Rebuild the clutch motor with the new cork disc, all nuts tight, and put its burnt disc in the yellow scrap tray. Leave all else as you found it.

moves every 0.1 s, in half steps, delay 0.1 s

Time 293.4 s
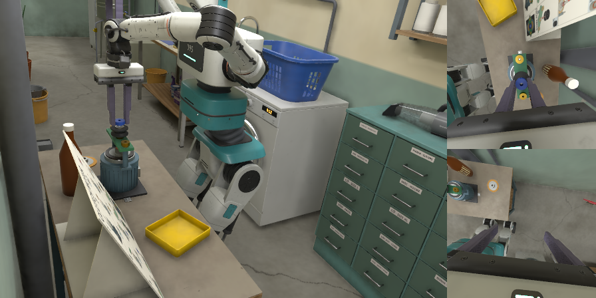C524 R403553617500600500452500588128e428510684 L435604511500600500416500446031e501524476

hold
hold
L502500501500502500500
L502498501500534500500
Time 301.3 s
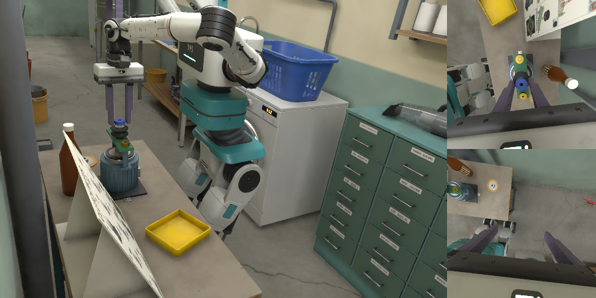C524 R403553617500600500452500588128e428510684 L435604511500600500416500446040e501524476

L500500500500502500500
L502498501500534500500
L502496501500576500500
L500498500500600500500e499518492
L500500500500606500500
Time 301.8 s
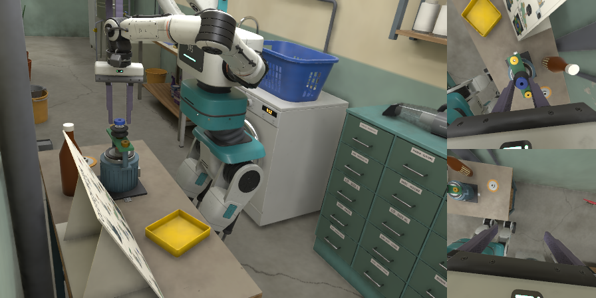C524 R403553617500600500452500588128e428510684 L435604511500600500400500491040e501527474

L500500500501608498500
L500500500501610498500e499516492
L498500499500610500500
L500500500500608500500
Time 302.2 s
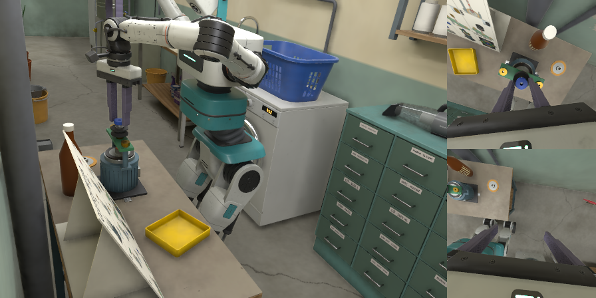C524 R403553617500600500452500588128e428510684 L435604511500600500426500568040e500531473

L500502500500608500500e499514494
L500502500500610500500
L500500500500610500500
L500500500500610500500e496518495
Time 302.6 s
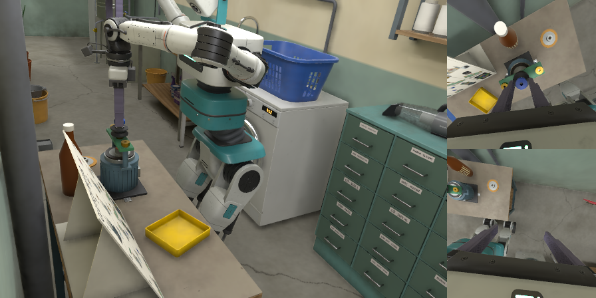C524 R403553617500600500452500588128e428510684 L435604511500600500500500600040e499535471

L500500500500610500500
L499500502500608500500e501510496
L500502500500608500500
L500500500500610500500
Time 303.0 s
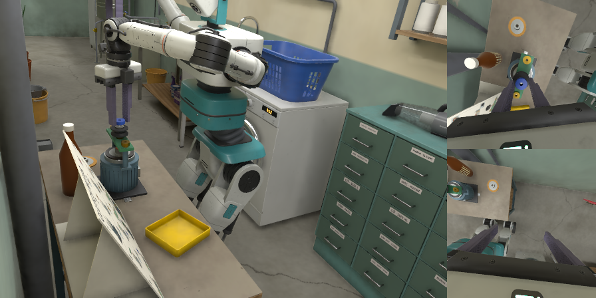C524 R403553617500600500452500588128e428510684 L435604511500600500574500567040e499538470

L500500500500610500500e501512496
L500500500500610500500
L500500500500610500500
L500502500500608500500e500510497
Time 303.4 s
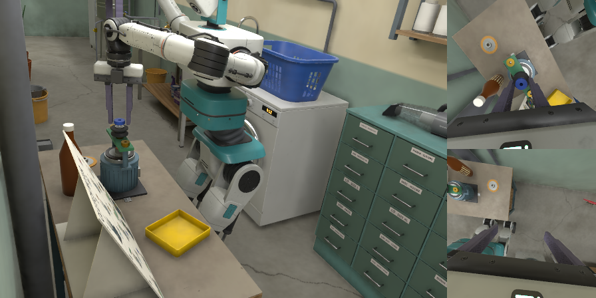C524 R403553617500600500452500588128e428510684 L435604511500600500599500489040e498541470

L500502500500608500500
L500500500502610501500
L500500500502610501500e500512497
L500500500500610500500
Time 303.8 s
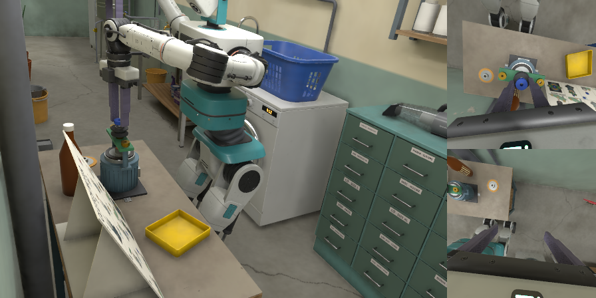C524 R403553617500600500452500588128e428510684 L435604511500600500559500419040e498544469

L500500500500610500500e497506500
L500502500500606500460
L500500500500580500500
L500500500500548500500
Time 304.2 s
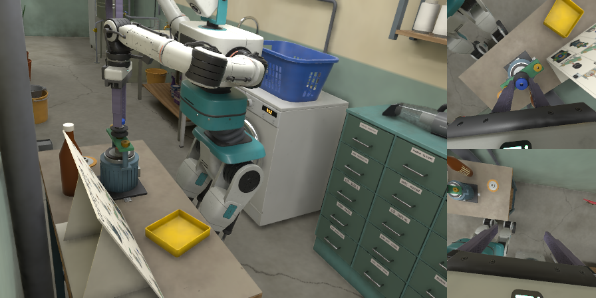C524 R403553617500600500452500588128e428510684 L435604511500600500494500400040e497545469

L500500500500522500500
hold
hold
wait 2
L500500500500474500500
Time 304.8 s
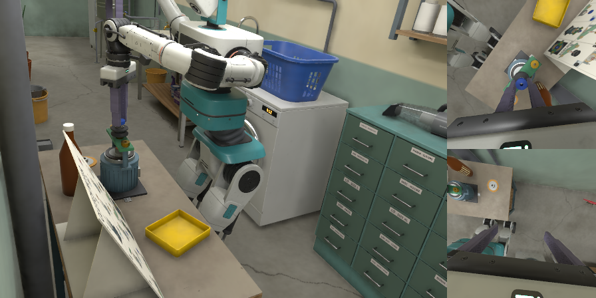C524 R403553617500600500452500588128e428510684 L435604511500600500479500402030e497546469

L500500500500444500500e502490501
L500500500500418500500
L500500500500402500500
L500500500500396500500e500488503
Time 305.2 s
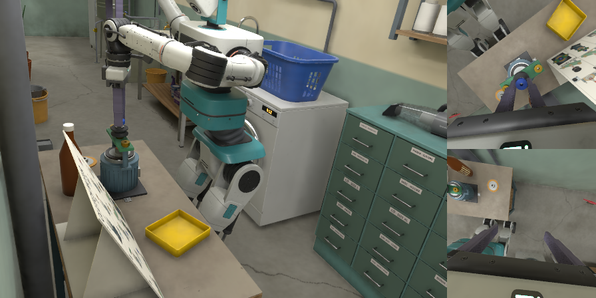C524 R403553617500600500452500588128e428510684 L435604511500600500527500404030e497545469

L500500500500394500500
L500500500500394500500
L500500500500394500500e503486502
L500500500500394500500
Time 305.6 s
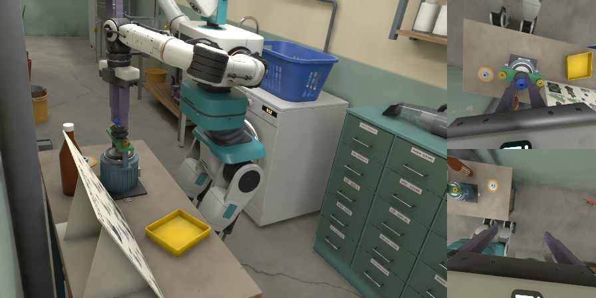C524 R403553617500600500452500588128e428510684 L435604511500600500588500452030e498542469

L500500500498394499500
L500500500498394499500e500488503
L500500500500394500500
L500500500500396500500e502484504
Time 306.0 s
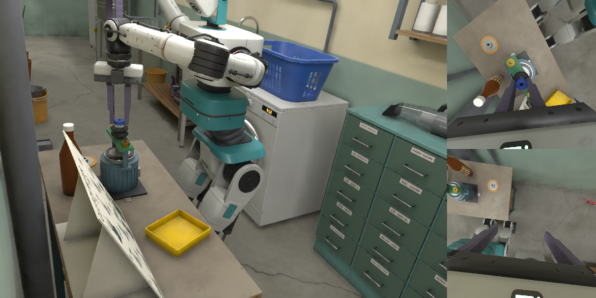C524 R403553617500600500452500588128e428510684 L435604511500600500598500521030e498540470

L501500498500396500500
L500500500500394500500e502484504
L500500500501394498500
L500500500501394498500
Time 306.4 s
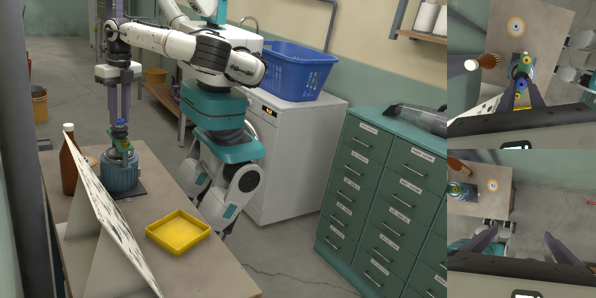C524 R403553617500600500452500588128e428510684 L435604511500600500553500585030e499537470

L502500501500394500500e502482507
L502500501500394500500
L502500501501394498500
L502498501501394498500e501482506
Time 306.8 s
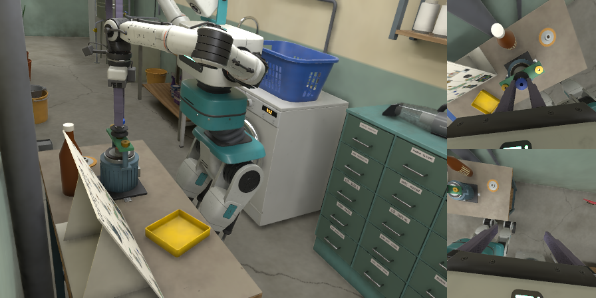C524 R403553617500600500452500588128e428510684 L435604511500600500466500594030e500533472

L502498501500394500500
L502498501500394500500
L500496500501394498500e503480510
L500496500501394498500
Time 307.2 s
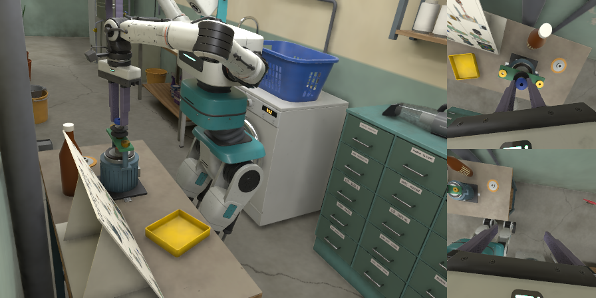C524 R403553617500600500452500588128e428510684 L435604511500600500408500540030e500529473

L500498500500394500500
L500498500499396502500e504478508
L500498500499402502500
L500500500500438500500
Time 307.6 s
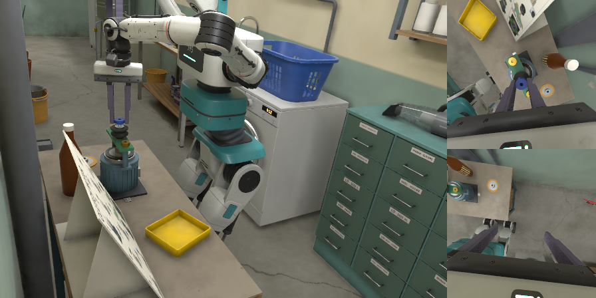C524 R403553616500600500452500588128e428509684 L435603511500600500407500463030e501525475

hold
hold
hold
L500490500
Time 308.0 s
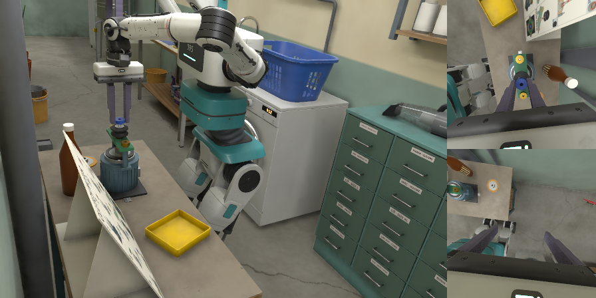C524 R403553617500600500452500588128e428510684 L435603511500600500415500447030e501524475

L500480503
L506470509500508500500
L511468518500520500500
L516484529500530500500
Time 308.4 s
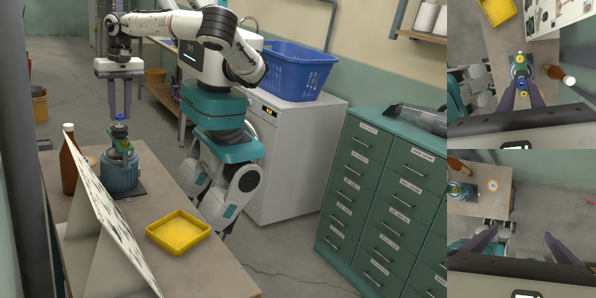C524 R403553617500600500452500588128e428510684 L436598512500600500413500451030e502523476

L520508534500534500500e499496504
L518520533500536500500
L518522530500538500500
L518524530501538498500
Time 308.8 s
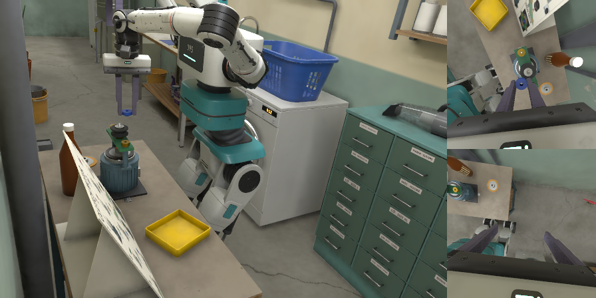C524 R403553617500600500452500588128e428510684 L440599518500600500404500471030e501522476

L517526527501536498500
L516528526500536500500
L514528525502536501500
L514530522502538501500
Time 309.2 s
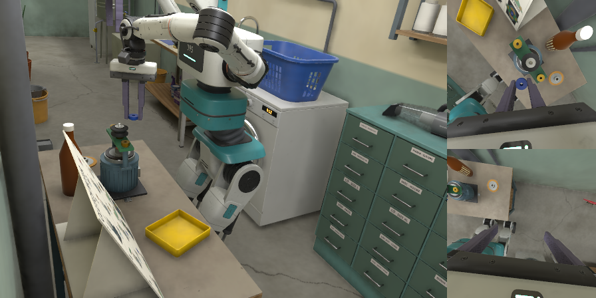C524 R403553617500600500452500588128e428510684 L444606525500600500400500503030e499526476

L514532522500538500500e486510502
L512534521500536500500e484506505
L511536518500536500500e484514501
L510536517500536500500
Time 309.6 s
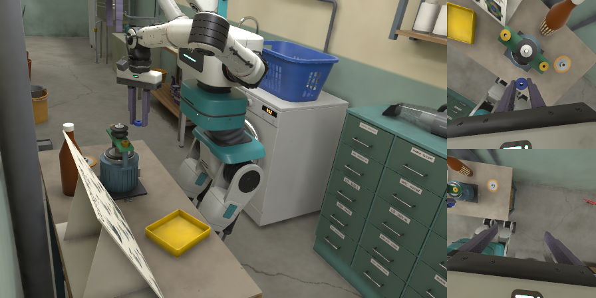C524 R403553617500600500452500588128e428510684 L446612529500600500404500528030e496527476

L510536517500536500500
L510538517500538500500
L508540516500538500500
L509540514500536500500
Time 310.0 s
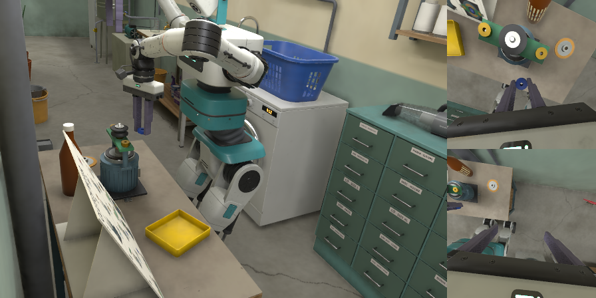C524 R403553617500600500452500588128e428510684 L449622534500600500418500557030e491533476

L508540513500536500500
L508542513500536500500
L508542513500536500500e482518504
L506542512502538501500e482518507
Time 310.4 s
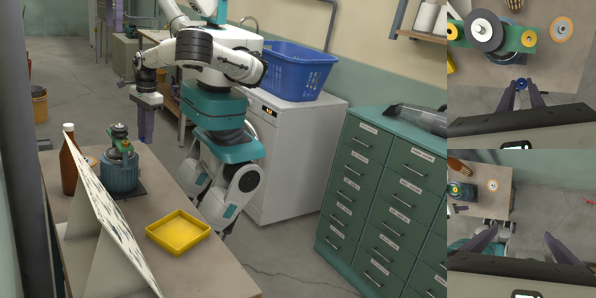C524 R403553617500600500452500588128e428510684 L450631537500600500437500578030e487538477

L507544510500538500500
L508544513500536500500
L508546513500534500500
L506556509500530500500
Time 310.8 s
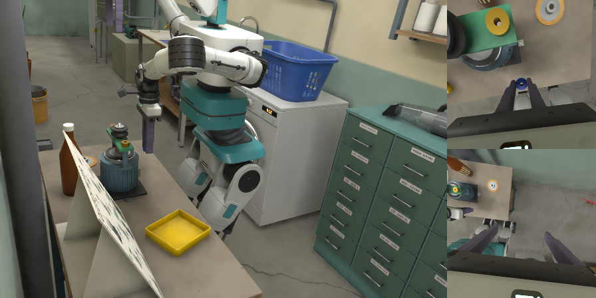C524 R403553617500600500452500588128e428510684 L452640539500600500459500591030e484542478

L504566505500524500500
L502562504502514501500
L500552503e486530509
L500538500
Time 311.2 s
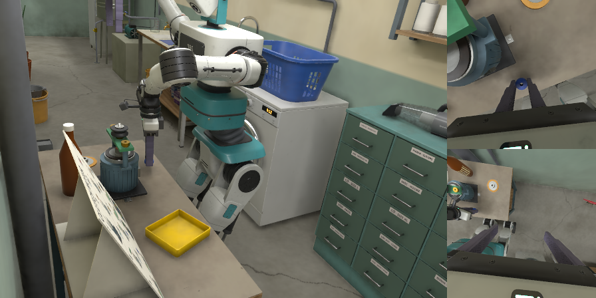C524 R403553617500600500452500588128e428510684 L453654541500600500476500597030e479552480

L500524500
L500512500
hold
hold
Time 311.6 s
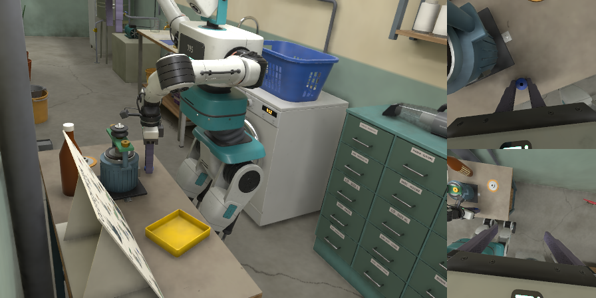C524 R404553617500600500452500588128e428510684 L453659541500600500476500597030e478554480

L500500500
hold
hold
hold
L500500500500500500517
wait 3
